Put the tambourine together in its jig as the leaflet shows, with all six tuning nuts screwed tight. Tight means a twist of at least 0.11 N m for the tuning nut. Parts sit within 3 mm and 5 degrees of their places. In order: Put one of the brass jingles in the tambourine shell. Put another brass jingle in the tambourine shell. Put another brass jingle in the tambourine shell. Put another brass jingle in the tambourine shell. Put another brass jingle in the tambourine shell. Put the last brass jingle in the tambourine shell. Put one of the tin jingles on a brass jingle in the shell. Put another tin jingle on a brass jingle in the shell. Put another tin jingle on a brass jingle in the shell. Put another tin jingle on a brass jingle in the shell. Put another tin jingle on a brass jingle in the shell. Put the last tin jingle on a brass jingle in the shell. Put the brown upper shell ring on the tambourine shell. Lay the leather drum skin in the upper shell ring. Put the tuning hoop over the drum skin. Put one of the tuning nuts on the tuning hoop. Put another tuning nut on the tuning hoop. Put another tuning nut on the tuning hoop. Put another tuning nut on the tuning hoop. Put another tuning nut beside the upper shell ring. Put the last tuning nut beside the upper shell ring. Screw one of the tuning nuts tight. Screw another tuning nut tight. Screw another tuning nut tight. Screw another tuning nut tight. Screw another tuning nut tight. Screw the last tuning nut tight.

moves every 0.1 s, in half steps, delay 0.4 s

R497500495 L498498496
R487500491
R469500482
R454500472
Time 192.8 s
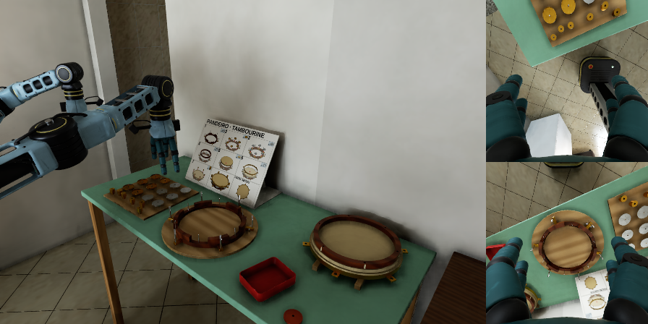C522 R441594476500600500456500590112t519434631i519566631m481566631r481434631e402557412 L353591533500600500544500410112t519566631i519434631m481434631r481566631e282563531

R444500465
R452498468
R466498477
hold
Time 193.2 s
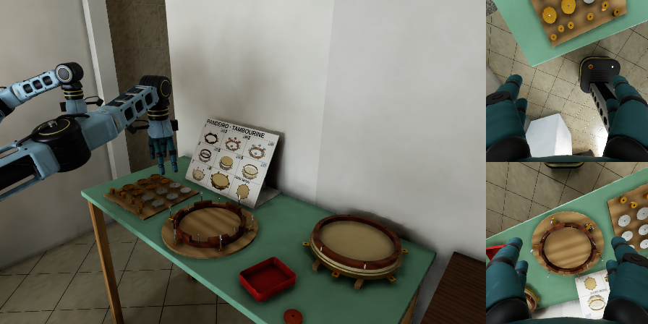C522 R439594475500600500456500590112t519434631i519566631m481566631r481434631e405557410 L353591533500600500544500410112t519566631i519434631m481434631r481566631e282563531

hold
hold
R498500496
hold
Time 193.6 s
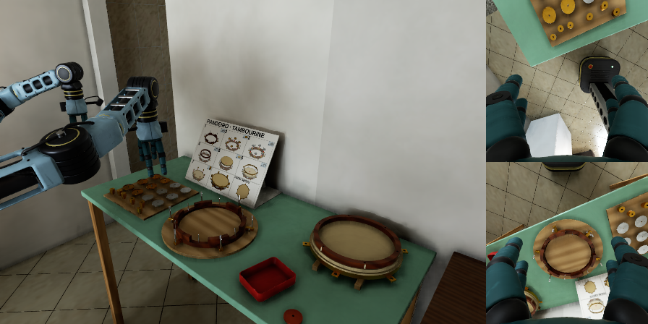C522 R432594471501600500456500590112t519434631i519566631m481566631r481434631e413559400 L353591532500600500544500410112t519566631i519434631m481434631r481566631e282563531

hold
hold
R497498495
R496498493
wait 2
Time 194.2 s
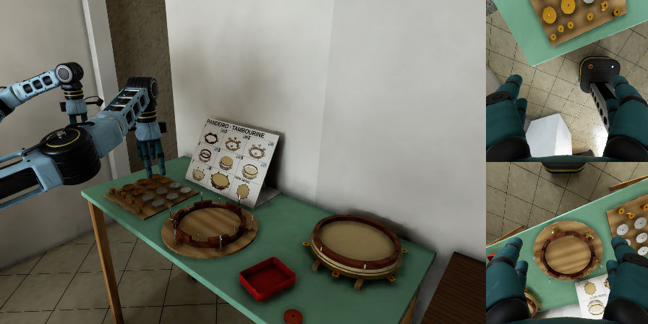C522 R432594471500600500456500590112t519434631i519566631m481566631r481434631e414559399 L353591533500600500544500410112t519566631i519434631m481434631r481566631e282563531

hold
hold
R498498496
R498492496e497494504 L498492496e500490500
R498480496e497482504 L498480496e500478500
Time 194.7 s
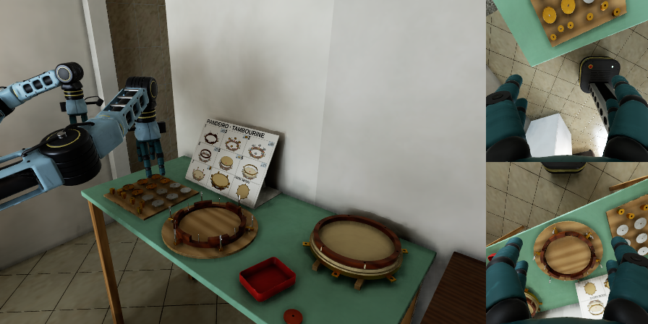C522 R432594471500600500456500590112t519434631i519566631m481566631r481434631e414560399 L353591533500600500544500410112t519566631i519434631m481434631r481566631e282563531

R498464496e497466504 L498464496e500462500
R498448496e497452504 L498448496e502448499
R498434496e496440504 L498434496e502434499
R498428496e496434504 L498428496e502428499
R498428496e496432504 L499428498e502426499
R498430496e496434504 L499430498e502428499
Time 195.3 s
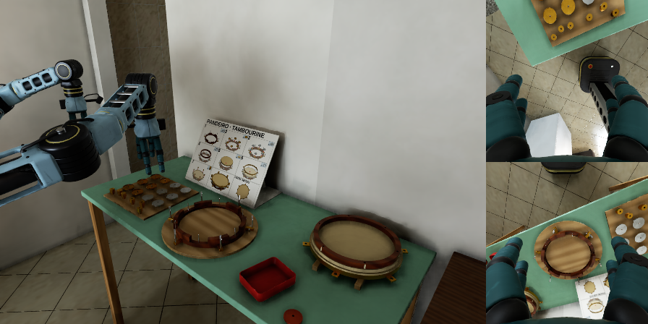C522 R432591471500600500456500590112t519434631i519566631m481566631r481434631e414557399 L353587533500600500544500410112t519566631i519434631m481434631r481566631e281560531

R498438496e497438504 L499436498e500434500
R498440496e497440504 L498438496e500438500
R498442496e497442504 L498440496e500438500
R498440496e497442504 L498440496e500438500
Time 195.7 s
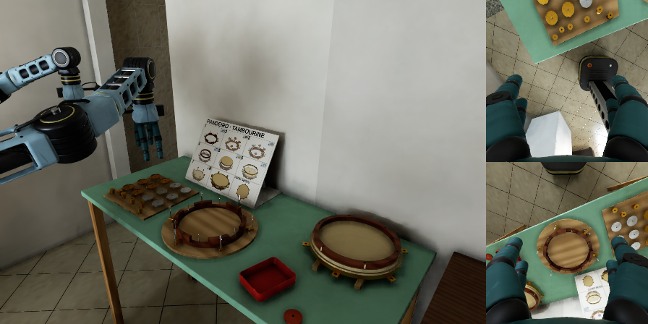C522 R432580471500600500456500590112t519434631i519566631m481566631r481434631e414548399 L353577533500600500544500410112t519566631i519434631m481434631r481566631e282550531

R498440496e497442504 L498440496e500438500
R498440496e497440504 L498440496e500438500
R498440496e497442504 L498440496e500438500
R498440496e497440504 L498440496e500438500
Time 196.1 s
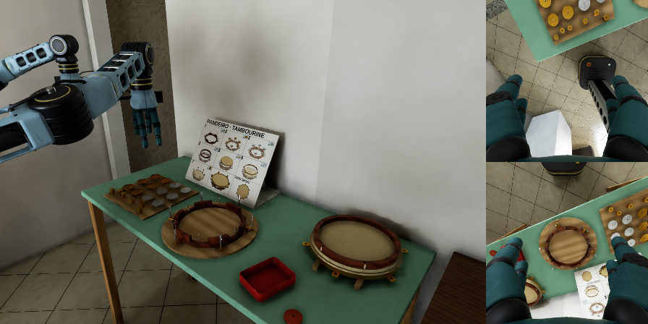C522 R432571471500600500456500590112t519434631i519566631m481566631r481434631e414538399 L353568533500600500544500410112t519566631i519434631m481434631r481566631e282541530

R498440496e497442504 L498440496e500438500
R498444496e499442503 L498444496e501442502
R500452496e503448501 L498452496e501450502
R500466496e501462497 L498466496
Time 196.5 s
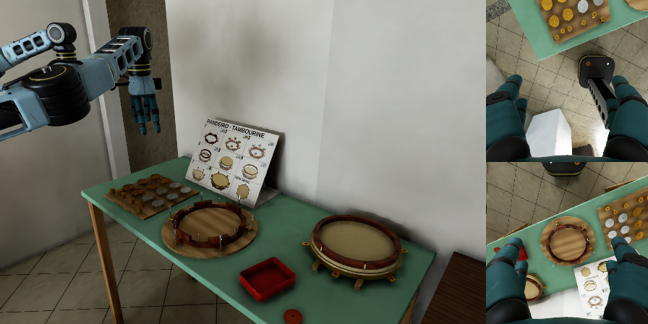C522 R432561471500600500456500590112t519434631i519566631m481566631r481434631e414529399 L353558533500600500544500410112t519566631i519434631m481434631r481566631e282532530

L498480496
hold
hold
hold
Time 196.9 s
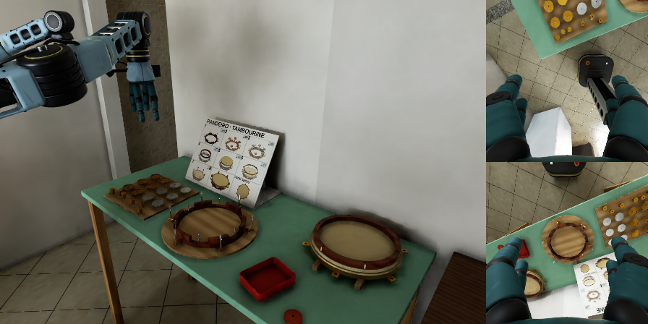C522 R432553471500600500456500590112t519434631i519566631m481566631r481434631e414520399 L353550533500600500544500410112t519566631i519434631m481434631r481566631e282523531

hold
B501500500
B505499500
B512497500
B520495501
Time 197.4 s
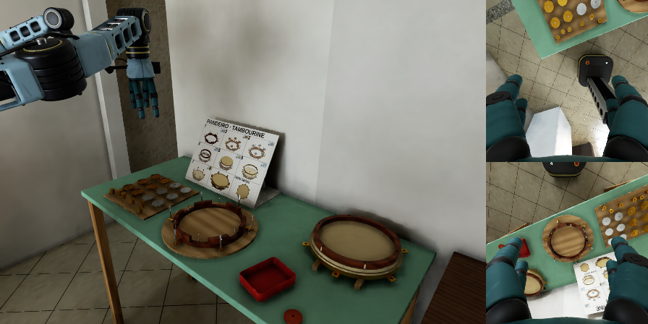C522 R432552471500600500456500590112t519434631i519566631m481566631r481434631e414518399 L353549533500600500544500410112t519566631i519434631m481434631r481566631e281521531

B528494501
B534493501
B540492501
B545490502
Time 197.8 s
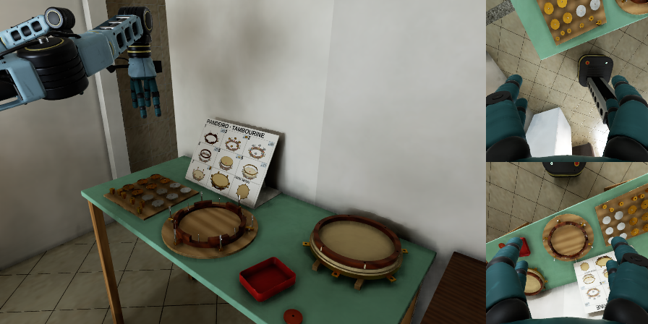C522 R434551471500600500456500590112t519434631i519566631m481566631r481434631e416518399 L355549533500600500544500410112t519566631i519434631m481434631r481566631e284520531

B550489502
B553488502
B555488502
B557488502
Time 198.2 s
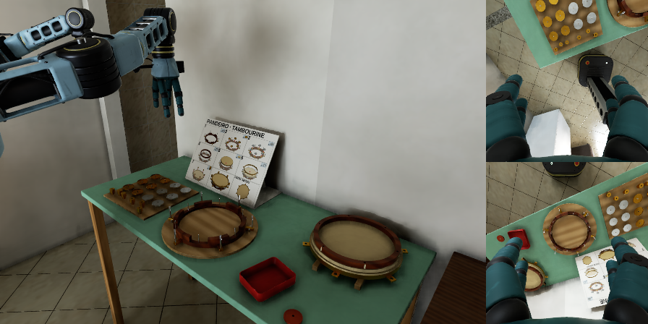C522 R449552476500600500455500590112t519434631i519566631m481566631r481434631e430518403 L371549537500600500545500411112t519566631i519434631m481434631r481566631e297520534

B558488502
R496498497 B557488502
B555488502
B552489502
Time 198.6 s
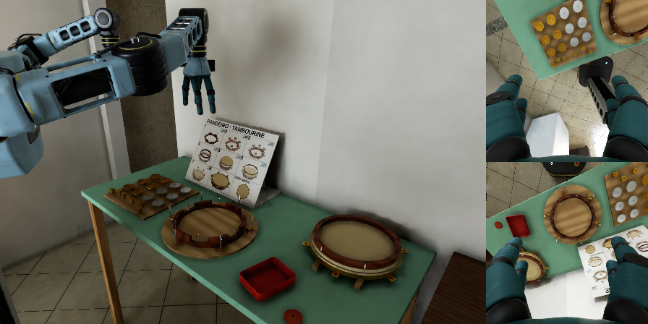C522 R471552482500600500455500589112t519434631i519566631m481566631r481434631e451518409 L392549543500600500545500411112t519566631i519434631m481434631r481566631e317520540

B549489502
B544490502
B539491501
B533493501
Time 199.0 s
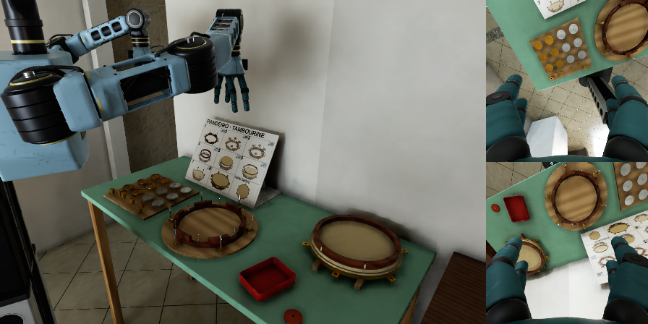C522 R494552489500600500454500589112t519434631i519566631m481566631r481434631e474518416 L414549550500600500546500411112t519566631i519434631m481434631r481566631e340521546

B526495501
B519496501
B512497500
hold
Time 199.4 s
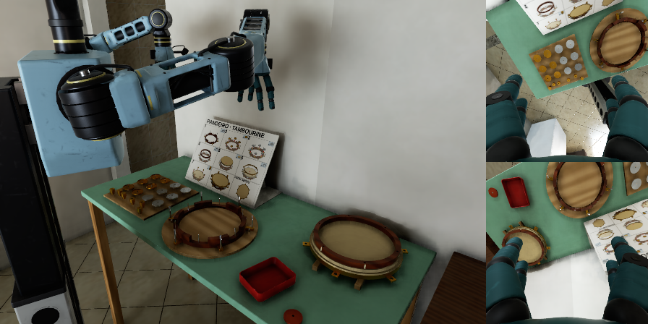C522 R511552494500600500454500589112t519434631i519566631m481566631r481434631e493518421 L431549554500600500546500411112t519566631i519434631m481434631r481566631e358521550

hold
hold
hold
hold
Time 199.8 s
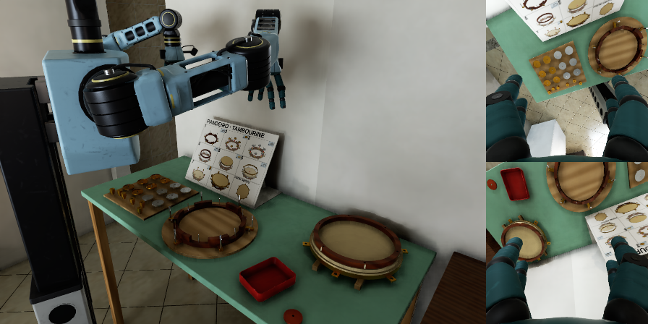C522 R518552496500600500454500589112t519434631i519566631m481566631r481434631e502518423 L438549556500600500546500411112t519566631i519434631m481434631r481566631e366522553

hold
hold
hold
hold
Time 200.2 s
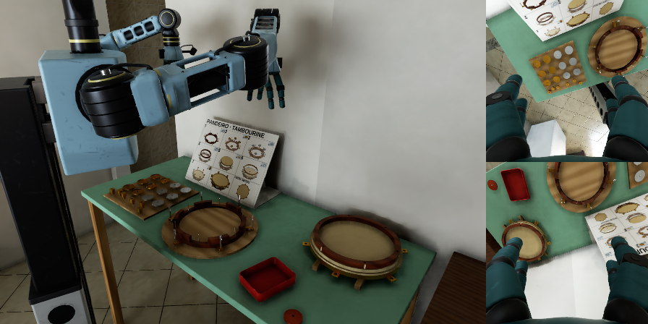C522 R517552496500600500454500589112t519434631i519566631m481566631r481434631e502518424 L437549556500600500546500411112t519566631i519434631m481434631r481566631e366521553

hold
L501502497500502500500
L504506498502508499500
L508512498504516500500
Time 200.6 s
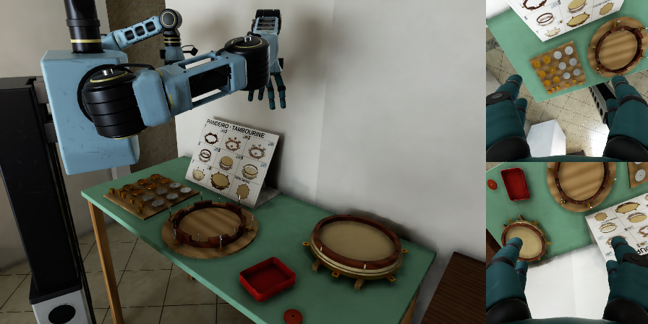C522 R518552496500600500454500589112t519434631i519566631m481566631r481434631e502518424 L438549556500600500546500411112t519566631i519434631m481434631r481566631e366521553

L512520501506526499500
L516528501508538498500e501484497
L521538503510548497500e500478496
L525546505511558499500e503476496
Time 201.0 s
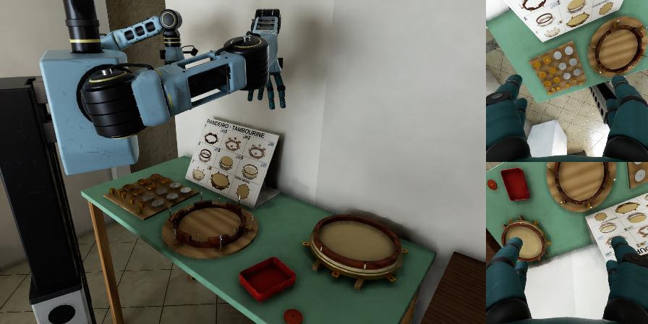C522 R518552496500600500454500589112t519434631i519566631m481566631r481434631e502518424 L438549556500600500545500410112t519566631i519434631m481434631r481566631e366520553

L526554507513568500500e503476496
L526562512516580501500e503476496
L525570514521592501500e502476495
L523578515523602502500e501472493
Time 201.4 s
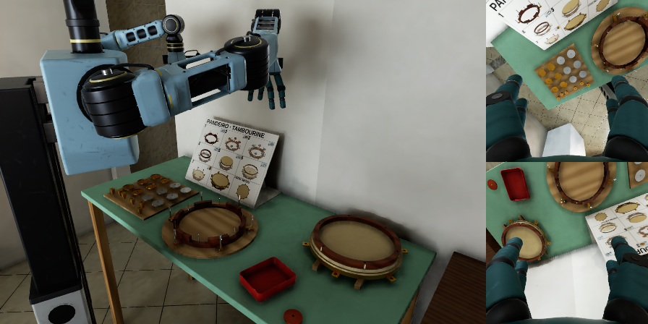C522 R518552496500600500454500589112t519434631i519566631m481566631r481434631e502518424 L441554557501600504526504404112t519566631i519434631m481434631r481566631e366519552

L519584520527612504500e500470491
L514588522529624508500e499466489
L506590526532634511500e500462487
L500592527539644514500e496458484
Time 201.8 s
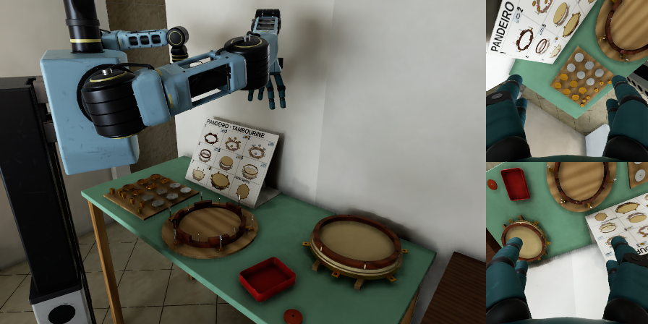C522 R518552496500600500454500589112t519434631i519566631m481566631r481434631e502518424 L445564560503599512484512402112t519566631i519434631m481434631r481566631e367515552

L490590525542654517500e497456481
L479588520546664519500e495454478
L466584508546672524500e494452474
L454578494549680527500
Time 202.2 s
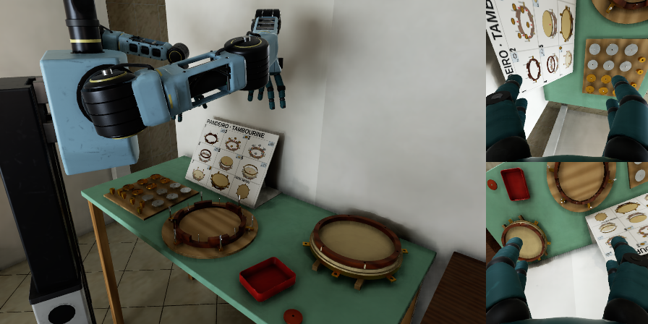C522 R518552496500600500454500589112t519434631i519566631m481566631r481434631e502518424 L448578564510597523428523434112t519566631i519434631m481434631r481566631e367510550

L443572475551688526500e493450468
L432560454553696520500e487450462
L431542434556698510500e477454458
L442518424551680494500
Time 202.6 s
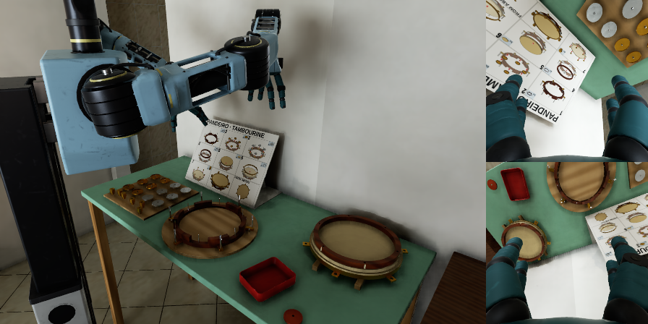C522 R518552496500600500454500589112t519434631i519566631m481566631r481434631e502518424 L446592568524592531403519518112t519566631i519434631m481434631r481566631e367503547

L457498423537646481500
L471490429520610477500e453502470
L476490438505580479500e453516477
L473498446495562487500e453528483
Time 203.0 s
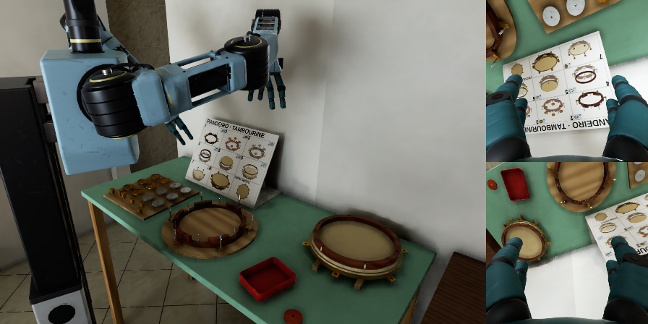C522 R518552496500600500454500589112t519434631i519566631m481566631r481434631e502518424 L437601562544587522466493594112t519566631i519434631m481434631r481566631e364495541

L460510453492552497500e456534489
L449524461491546509500e459540494
L435536468495540521500e462540495
L424544478499536530500e464542496
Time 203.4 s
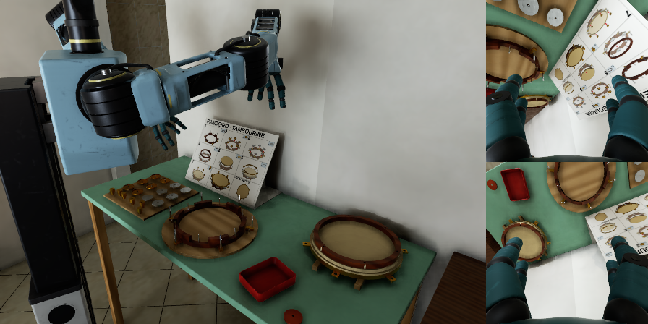C522 R518552496500600500454500589112t519434631i519566631m481566631r481434631e502518424 L433599551561579500524481595112t519566631i519434631m481434631r481566631e357494536

L416552489503530537500e470540497
L411554502507526541500e474540497
L411554514511520544500e477538498
L412550526515516544500e482536500
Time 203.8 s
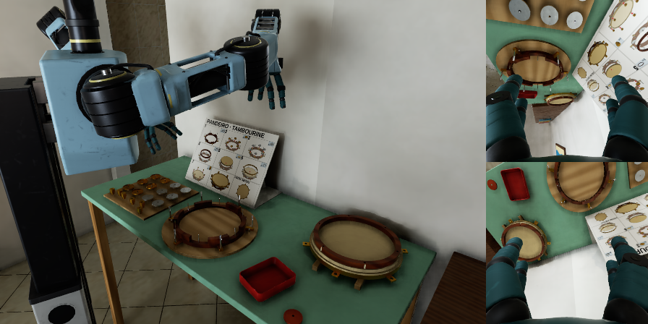C522 R518552496500600500454500589112t519434631i519566631m481566631r481434631e502518424 L425603545556581482547486587112t519566631i519434631m481434631r481566631e350499533

L417546535519510542500e485534501
L422540541523506540500e487530502
L430534544523504537500e487528502
L439526544523502533500e490526503
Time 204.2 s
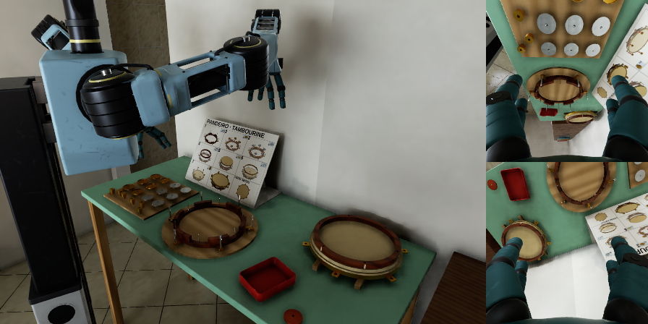C522 R518552496500600500454500589112t519434631i519566631m481566631r481434631e502518424 L411611545536591478561495579112t519566631i519434631m481434631r481566631e345505532

L450520543523500529500e493524504
L459514539521500523500e495520503
L469510531518498518500e500516504
L476506523513498513500e499512503
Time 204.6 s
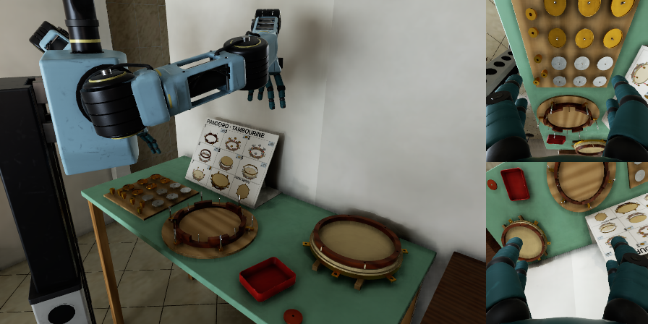C522 R518552496500600500454500589112t519434631i519566631m481566631r481434631e502518424 L398618551515598487565500576112t519566631i519434631m481434631r481566631e342510532

L485504514511498508500
L493500508
L496498502504500503500
hold
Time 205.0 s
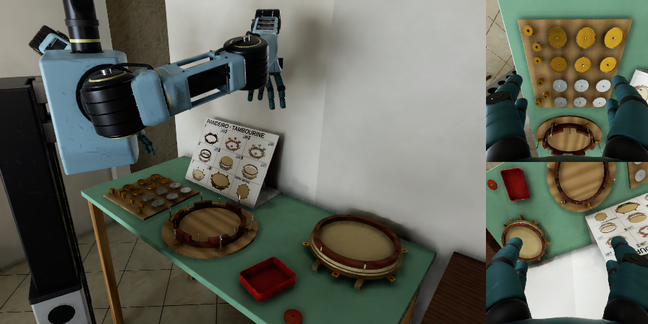C522 R518552496500600500454500589112t519434631i519566631m481566631r481434631e502518424 L391621557503600496565501576112t519566631i519434631m481434631r481566631e341513532

hold
hold
hold
hold
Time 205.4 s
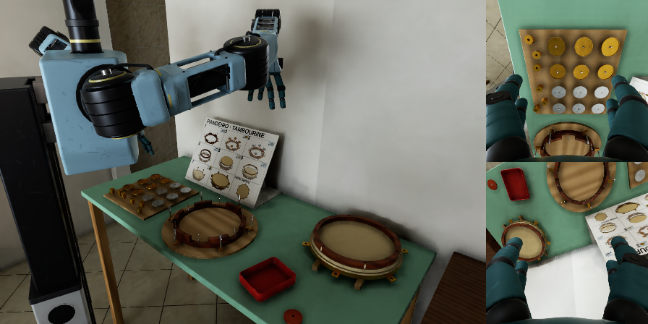C522 R518552496500600500454500589112t519434631i519566631m481566631r481434631e502518424 L390621559500600500565500576112t519566631i519434631m481434631r481566631e341514532

L500498496
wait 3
R512518467 L512532501500508500500t500493500i500507500m500507500r500493500
R528536436e543514434 L526568507500516500500t500488500i500512500m500512500r500488500
R543556404e559522399 L540604513500528500500t500488500i500512500m500512500r500488500
R553568388 L550622515500534500500t500489500i500511500m500511500r500489500
R555574378 L550626515502538499500t500489500i500511500m500511500r500489500
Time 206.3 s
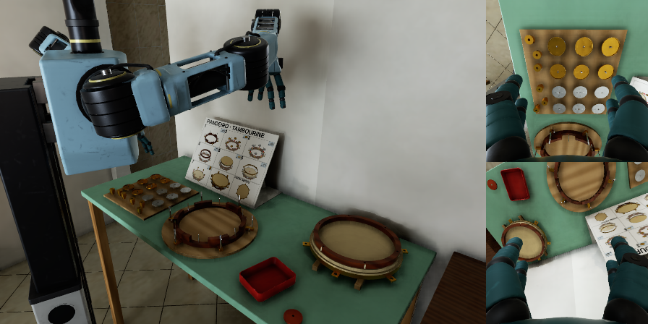C522 R518552496500600500454500589112t519434631i519566631m481566631r481434631e502518424 L390621559500600500565500576112t519566631i519434631m481434631r481566631e341513532

R553574375 L547616512502536499500t500489500i500511500m500511500r500489500
R551570378 L530584507502526499500t500489500i500511500m500511500r500489500
R545562390 L517546503t500489500i500511500m500511500r500489500
R532544421 Lt500489500i500511500m500511500r500489500
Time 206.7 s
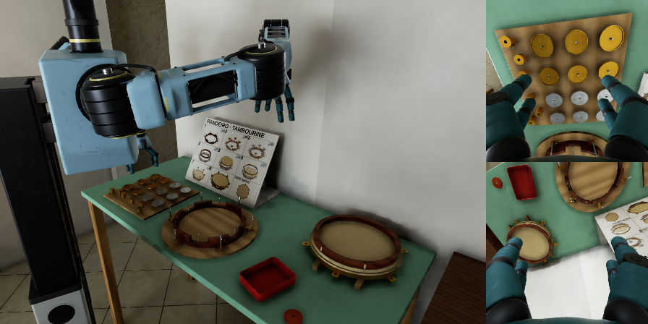C522 R524560483501600501454500589112t519434631i519566631m481566631r481434631e509521411 L396636561500600499575501566088t519552631i519447631m481447631r481553631e348521542

Lt500489500i500511500m500511500r500489500
R505510479 Lt500495500i500511500m500511500r500489500
Lt500495500i500505500m500505500r500495500
Lt500499500i500501500m500501500
